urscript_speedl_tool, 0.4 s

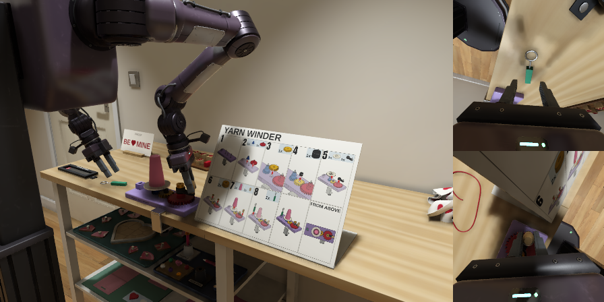R -116 402 976, 23 97 -2, -8 0 -100, 21. L -442 428 1205, 49 86 -9, 19 0 98, 47. Base. Camera 482, 0 28 96, 100 2 0

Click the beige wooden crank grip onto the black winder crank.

speedl(in_tool([0.000, -0.001, 0.003, 0.00, 0.00, 0.00]), a=5) # right
rq_move(171) # right
speedl(in_tool([0.000, 0.000, 0.000, 0.00, 0.00, 0.00]), a=5) # left
rq_move(147) # left
set_base([0.000, 0.000, 0.000])
